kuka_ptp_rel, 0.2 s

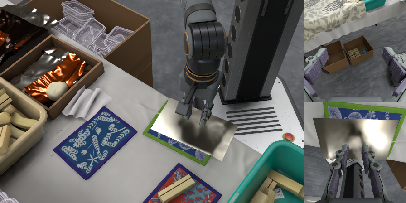R joints -11 23 92 23 -81 35, 358 -340 794, 0 0 -100, -56 -83 0, 27. L joints 2 37 62 107 -74 68, 479 321 909, 40 -80 -44, -91 -39 -12, 106. Torso joints 850. Camera 801 -469 1443, -61 4 -79, 10 99 -3

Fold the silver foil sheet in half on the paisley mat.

R: PTP_REL {A1 0.83, A2 -1.04, A3 -2.88, A4 -0.83, A5 1.86, A6 -1.07}
L: PTP_REL {A1 -0.09, A2 0.04, A3 0.11, A4 0.06, A5 0.05, A6 0.01}
